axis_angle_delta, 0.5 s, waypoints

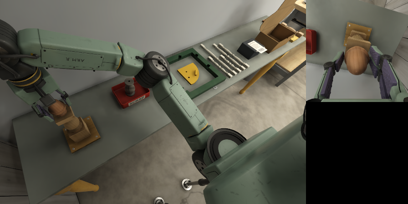R 600 393 246, 0 0 -100, -31 95 0, 57. Base. Camera 258 264 690, 43 -31 -85, -48 -87 8

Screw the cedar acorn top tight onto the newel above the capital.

position: 0.0 0.0 0.0; rotation: 0.00 0.00 1.00 25.2; gripper: 4.1
base: 0.0 0.0 0.0
